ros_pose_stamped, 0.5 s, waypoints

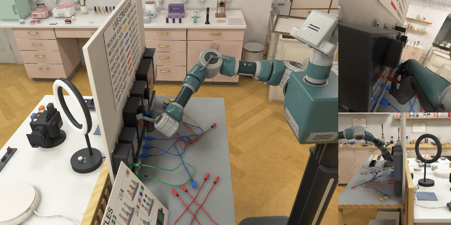R 666 -139 162, 42 -32 -85, -11 -95 30, 0, tips 18 36 107, 19 57 109, 6 45 62, -11 43 56, -23 42 50. Base. Camera 576 897 972, 0 -81 -58, -100 3 -3
pose: {position: {x: 0.6658, y: -0.1393, z: 0.1622}, orientation: {x: 0.962, y: -0.020, z: 0.219, w: 0.161}}
gripper: {position: 0.0002}
thumb: {thumb_x: 0.0176, thumb_y: 0.0355, thumb_z: 0.1065}
index: {index_x: 0.0186, index_y: 0.0566, index_z: 0.1090}
middle: {middle_x: 0.0064, middle_y: 0.0448, middle_z: 0.0623}
ring: {ring_x: -0.0106, ring_y: 0.0434, ring_z: 0.0559}
little: {little_x: -0.0227, little_y: 0.0420, little_z: 0.0505}
base: {forward: 0.0000, left: 0.0000, turn_left: 0.000}

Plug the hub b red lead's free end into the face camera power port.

pose: {position: {x: 0.6752, y: -0.1360, z: 0.1650}, orientation: {x: 0.947, y: -0.008, z: 0.277, w: 0.161}}
gripper: {position: 0.0003}
thumb: {thumb_x: 0.0217, thumb_y: 0.0637, thumb_z: 0.0855}
index: {index_x: 0.0253, index_y: 0.0307, index_z: 0.0860}
middle: {middle_x: 0.0064, middle_y: 0.0447, middle_z: 0.0625}
ring: {ring_x: -0.0107, ring_y: 0.0435, ring_z: 0.0561}
little: {little_x: -0.0223, little_y: 0.0420, little_z: 0.0505}
base: {forward: -0.0001, left: 0.0000, turn_left: 0.000}
